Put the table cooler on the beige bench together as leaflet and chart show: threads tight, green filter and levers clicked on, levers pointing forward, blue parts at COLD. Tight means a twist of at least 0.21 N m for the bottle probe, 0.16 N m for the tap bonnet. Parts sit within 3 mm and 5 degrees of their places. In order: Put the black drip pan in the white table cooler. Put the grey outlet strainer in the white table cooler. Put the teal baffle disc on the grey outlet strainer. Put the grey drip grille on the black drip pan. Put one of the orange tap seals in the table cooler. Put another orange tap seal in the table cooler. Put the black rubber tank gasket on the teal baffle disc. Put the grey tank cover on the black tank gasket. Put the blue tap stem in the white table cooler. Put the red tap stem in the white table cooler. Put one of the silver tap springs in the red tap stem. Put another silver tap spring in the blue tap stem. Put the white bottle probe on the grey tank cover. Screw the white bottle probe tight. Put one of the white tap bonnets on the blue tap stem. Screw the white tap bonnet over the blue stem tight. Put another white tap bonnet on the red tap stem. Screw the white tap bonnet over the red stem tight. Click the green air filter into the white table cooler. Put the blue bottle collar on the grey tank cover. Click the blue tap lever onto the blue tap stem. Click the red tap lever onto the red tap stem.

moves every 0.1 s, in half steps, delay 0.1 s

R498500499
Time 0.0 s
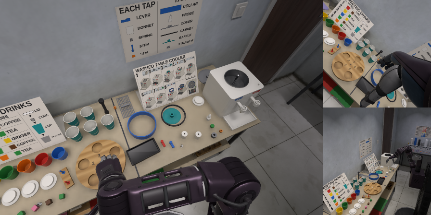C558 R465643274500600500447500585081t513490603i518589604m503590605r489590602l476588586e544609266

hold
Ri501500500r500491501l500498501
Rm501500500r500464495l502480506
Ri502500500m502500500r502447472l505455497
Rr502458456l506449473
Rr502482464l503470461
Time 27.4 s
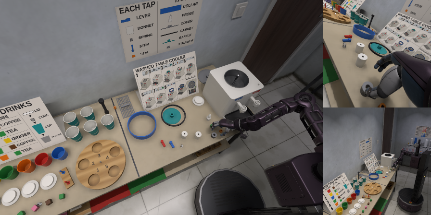C558 R589733353469594485420483558048t513509604i520569605m505570605r491533555l482533550e683679368

R495546504500498500500e494532498
R496558502e495544496
R500554500e496544495
R501540498
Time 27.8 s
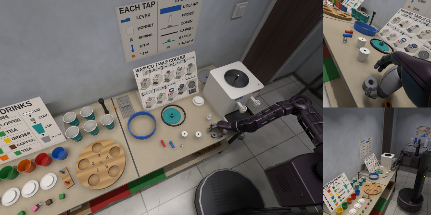C558 R588742353469594484420483557048t513509604i520569605m505570605r491533555l482533550e682684367

R500526497
R498514499
hold
hold
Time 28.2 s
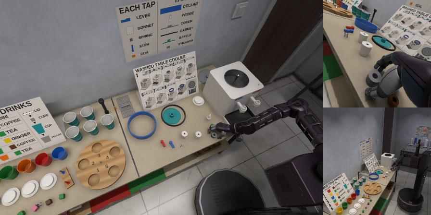C558 R588747353469594484420483557048t513509604i520569605m505570605r491533555l482533550e682689367

hold
Rt500505500i500495500m500495500
hold
Rt500505500i500495500m500495500
Rt500504500i500495500m500495500
Rt500504500i500495500m500495500
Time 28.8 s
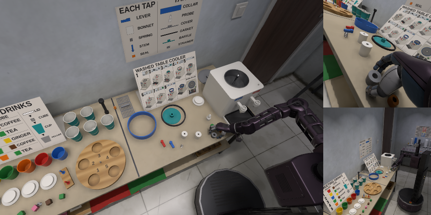C558 R588747353469594484420483557039t513513604i520565605m505565605r491533555l482533550e682689367

Rt500504500i500495500m500495500
Rt499504500i500495500m500495500
Rt499504500i500495500m500495500
Rt500499500i500499500m500495500
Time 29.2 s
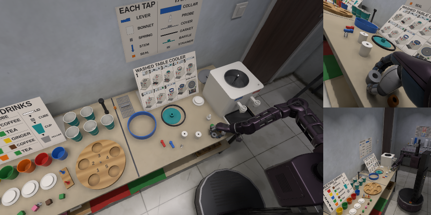C558 R588747353469594484420483557029t513517604i520559605m505559605r491533555l482533550e682689367

Rt500501500i500499500m500499500
Rt501508499i499496499m500498499
Rt501514497i499494498m500497498r500500497l500500498
Ri499494498m500496498
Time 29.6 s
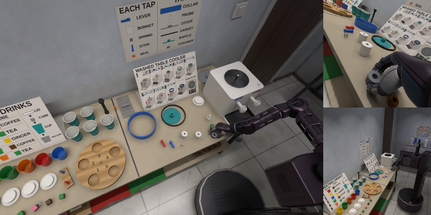C558 R588747353469594484420483557027t513517605i520557606m505556605r491533555l482533550e682689367

Ri499493498m500495498l501500498
Rr500500498l501500498
Rr500500498
Rr500500498l500500498
R498496499
R498486499m500495499r500500498l500500498
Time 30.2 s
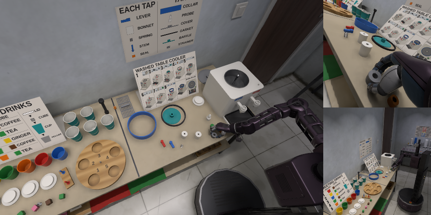C558 R588747353469594484420483557025t513519604i520557605m505556605r492533551l482533546e682689367

R498472499
R500448497500502500500
R500424497500506500500t500512498r500501499l500501499e501440506
R500400497500510500500
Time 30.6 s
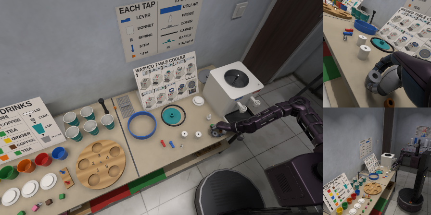C558 R588741353469594484420483557025t513519604i520557605m505556605r492533549l482533544e683685367

R500382497501516498500e496406499
R500374497500518500500t501514497i499492499m500494498r500501499l500501499e498398493
R498372499500520500500t501515496i499492498
R502374507500520500500t501517496i499491498m500493498
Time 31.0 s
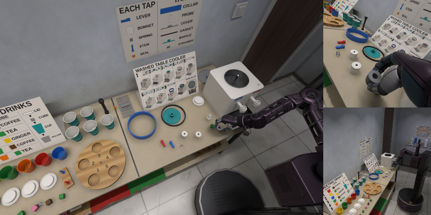C558 R589722354467594487425483564025t512519605i520557605m505556605r492534548l482534544e682667367

R508376516501522498500m499493497r500501499
R515386537500526500500e521416473
R525396557500530500500t501512497i499494498m500495498
R533416578500530500500r499501500
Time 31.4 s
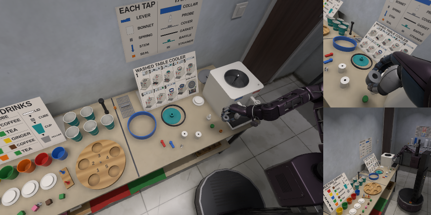C558 R590694358466594493438482576024t512519605i520556605m505555605r492535547l482535543e685649363

R540438593500530500500
R545458605500530500500i499494499
R547472609500528500500e532498494
R548480612501528498500e525500497
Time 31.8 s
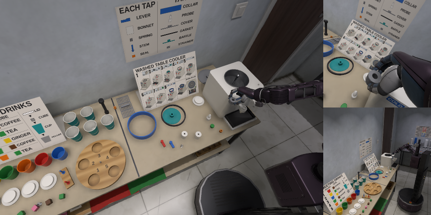C558 R598680376465594500455483588025t512519604i520557605m505556605r491536547l482535543e692643360

R548482612501528498500t502513497i499493498e518504499
R548482612503528500500t502515496i499492498m499494498e510508503
R548484612502528501500t502516496e502508504
R548484612500530500500t502517496i499491498m500493498
